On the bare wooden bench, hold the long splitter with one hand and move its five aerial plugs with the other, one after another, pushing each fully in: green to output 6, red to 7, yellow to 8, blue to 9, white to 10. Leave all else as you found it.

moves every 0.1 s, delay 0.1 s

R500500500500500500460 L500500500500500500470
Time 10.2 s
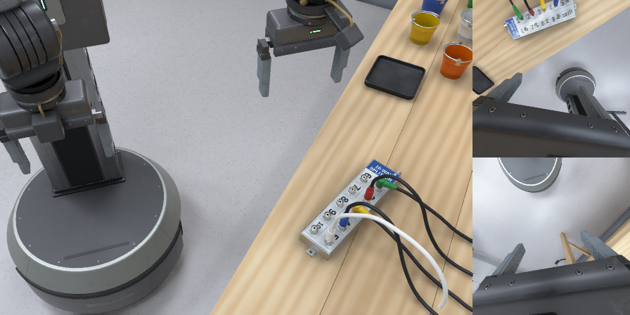C549 R435638363500600500596500530110e376540374 L523625392500600500405500470110e522541454

R500500500500507500460 L502502500499502500500
R499500500500518500460 L505505500498504500500
R500500500500532500460 L511509500497507501500
R500500500500545500460 L517514500495512501500
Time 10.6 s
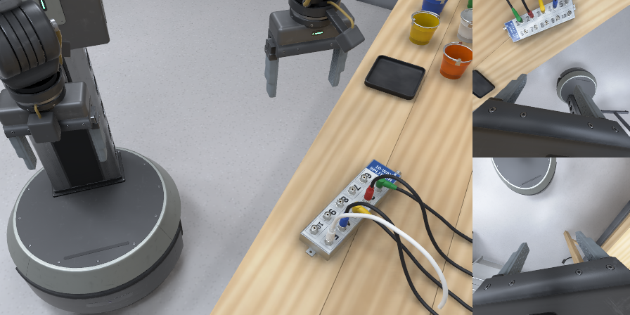C549 R435638363500600500600500503079e375542372 L526628392499600497403499476080e524543455

R500500500500552500460 L520518500493515502500
R500500500500553500470 L522520501493516502500
R500500500500554500500 L523520501493517502500
R500500500500553500500 L523520500493517501500
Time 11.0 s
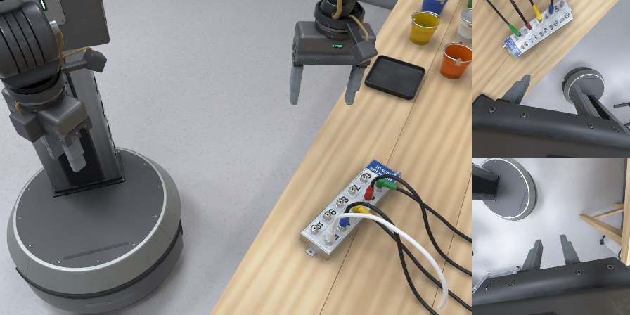C549 R435638363500600500571500430034e374546367 L535636393494599488400495501080e531551462

R500500500500553500500 L522520500492516501500
R500500500500553500500 L522520500492516501500
R500500501500554500500 L523519501493517501500
R500500500500553500500 L522519501493517502500
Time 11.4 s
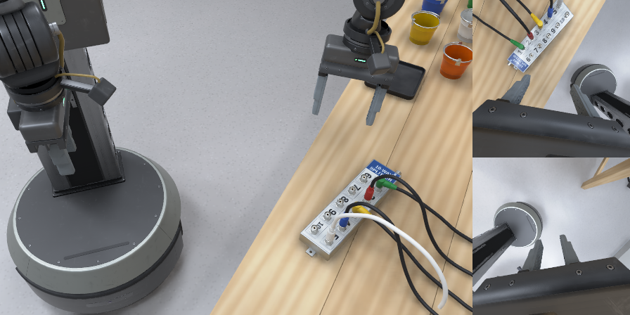C549 R435638363500600500498500400034e374552362 L545645393488597479404494527080e535560466

R499500500500553500500e501508495 L522520500492516502500
R500500500500553500500e501501500 L522519500492516501500
R500499500500554500500e501498502 L522519502493517501500
R499499500500553500500e501499501 L522519502493517501500
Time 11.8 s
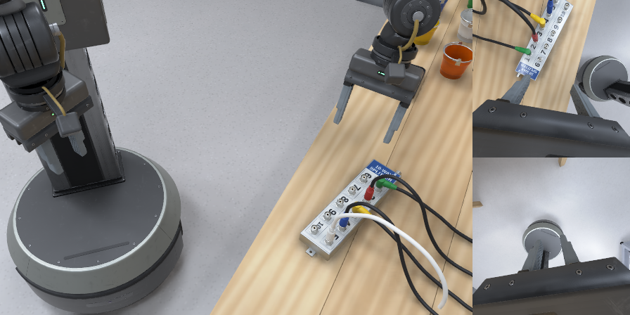C549 R436638363500600500426500433034e374553361 L555653393479594472414496551080e538567466

R499500500500554500500e501501500 L521520498493515501500
R500501500500554500500e501502499 L518519494494512501500
R500500500500546500500e501500501 L514518490496508501500
R500500500500535500500e500497502 L511516485
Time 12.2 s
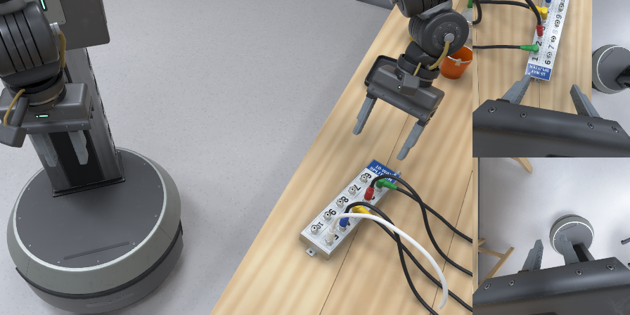C549 R436638363500600500400500504034e374554361 L563662391471591469426499567080e540573458

R499500500500522500500 L507513485
L504509488500500499500
L502505493
hold
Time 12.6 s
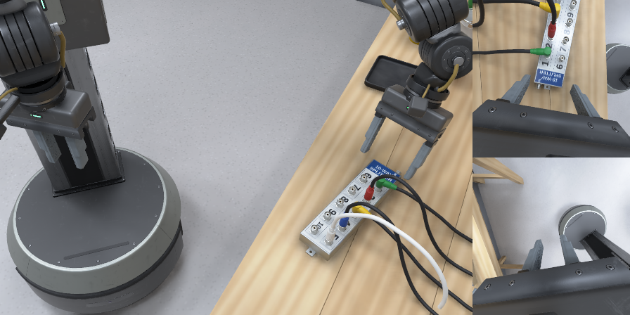C549 R435638363500600500403500524034e374553361 L566667386472591469426500568080e540576451

hold
hold
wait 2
R500501500
R500503500e500503501 L500499500e500502501
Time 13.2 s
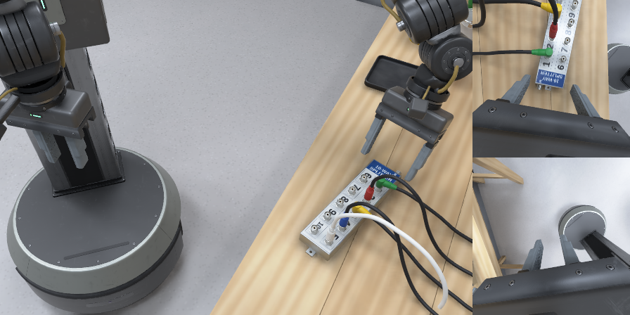C549 R435638363500600500403500523034e374553361 L566667386472591469426500567080e540576452

R500505500e500505501 Le499503501
R499506500e500506500 Le499503501
R499507500e500508500 Le499503501
R500509500e500510500 Le499504501
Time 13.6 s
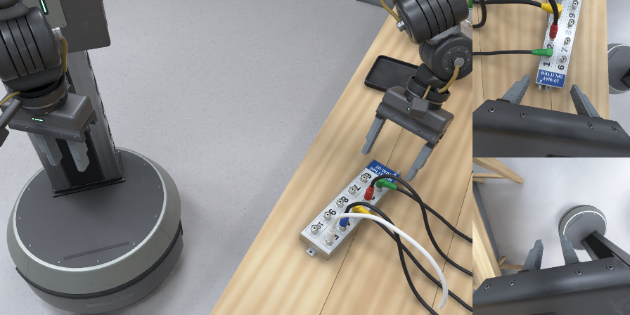C549 R435641363500600500403500523034e374556361 L566667386472591469426500567080e540578452

R500511500e500511500 Le498505501
R500512500e500512500 Le498505501
R499514500e500514500 Le498506501
R500515500e500515500 Le497507501
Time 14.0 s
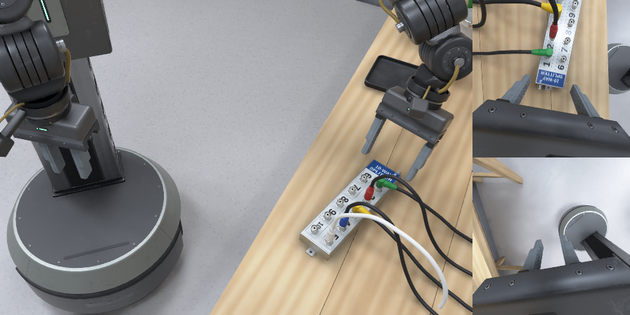C549 R435646363500600500403500523034e374562361 L566667386472591469426500567080e539580453

R500515500e500516501 Le497507501
R500517500e500517500 Le497507501
R499518500e500518500 Le496508501
R499519500e500519500 L500499500e496509500
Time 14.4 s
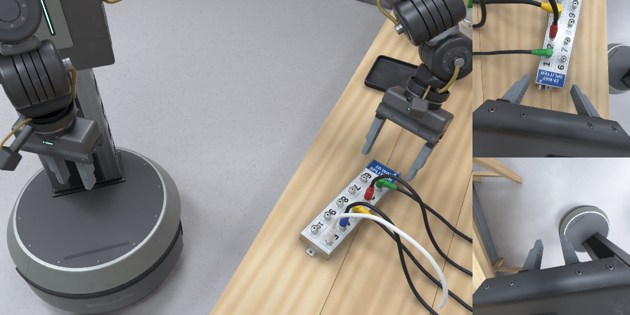C549 R435653363500600500403500523034e374569361 L566666386472591469426500567080e537583453

R500520500e500520500 Le496509500
R500520500e500520500 Le495508499
R500521501e500521500 Le495509499
R500522500e500522499 Le495510499
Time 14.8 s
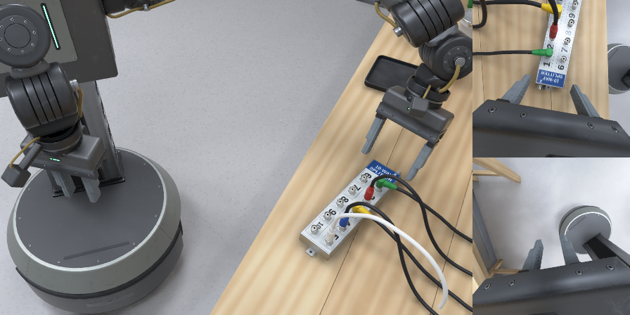C549 R435662363500600500403500523034e374578361 L566666386472591469426500567080e535587453

R500522500e500522499 Le495510498
R499523500e500522499 Le494510498
R499522500e500521500 Le494510498
R500522500e500522500 Le494510497
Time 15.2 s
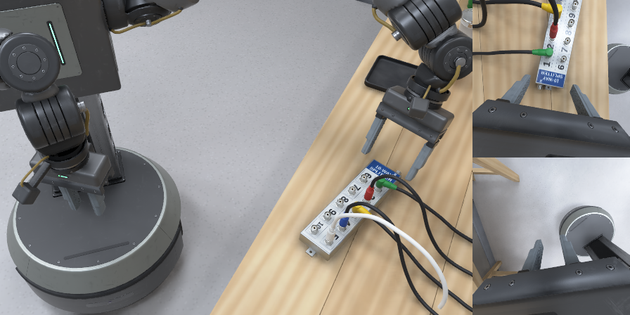C549 R435673363500600500403500523034e374588361 L566666386472591469426500567080e533592453

R500521500e500522500 Le494510497
R500522500e500522500 Le494510496
R500521500e500521500 Le493510496
R500520500e500520500 Le493511496
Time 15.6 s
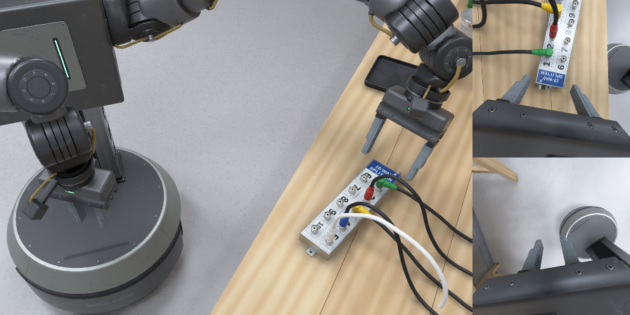C549 R435682363500600500403500523034e374598361 L566666386472591469426500567080e530596451

R500520500e500520500 Le493511495
R499521500e500521500 Le493511495
R499520500e500520500 Le492511495
R500519500e500520500 Le492512494
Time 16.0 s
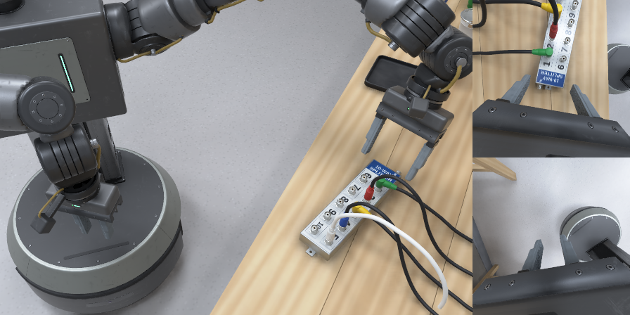C549 R435691363500600500403500523034e374607361 L566666386472591469426500567080e527601449

R500518500e500520501 Le492512494
R500517500e500519501 Le492512494
R500516500e499518501 Le493513493
R499516500e500516501 Le494512494
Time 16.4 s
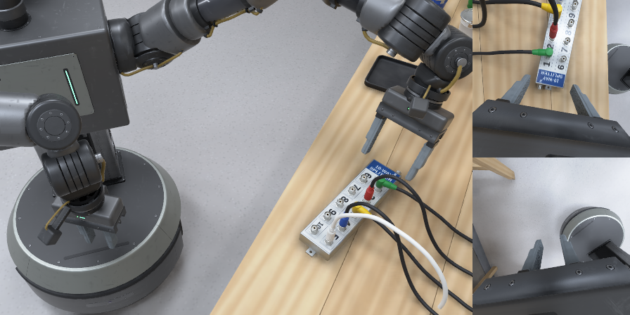C549 R435699363500600500403500523034e374615361 L566666386472591469426500567080e524607446

R499514500e500514501 Le495510495
R500513500e500513500 Le496509496
R500511500e500512500 L500501500e496508496
R500510500e500510500 Le497508497
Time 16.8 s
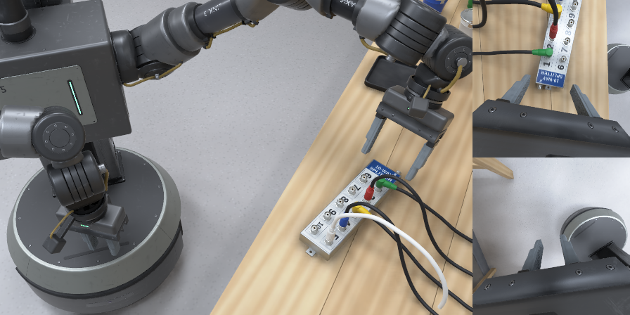C549 R435705363500600500403500523034e374621361 L566666386472591469426500567080e521610444

R500508501e500508500
R500507501e500507500
R499506500
R499504500
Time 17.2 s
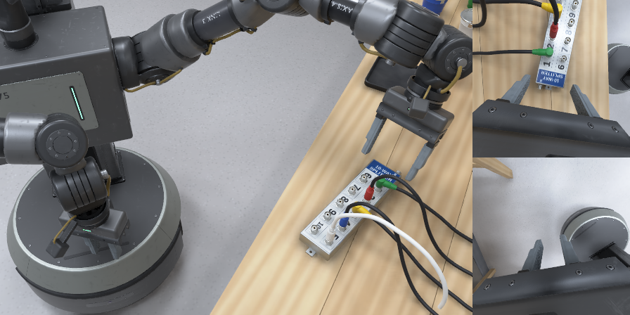C549 R435709363500600500403500523034e374624361 L566666386472591469426500567080e520612443

R500502500
hold
hold
hold
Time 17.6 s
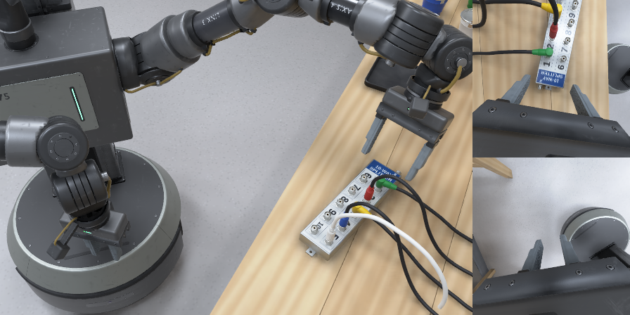C549 R435709363500600500403500523034e374624361 L566667386472591469426500567080e520612443

hold
R502498501500500498500 L497505496
R506496502499500495500 L495510493499500501500
R511494503498500491500 L494512493
R515491505497500488500 L495511495500501500460
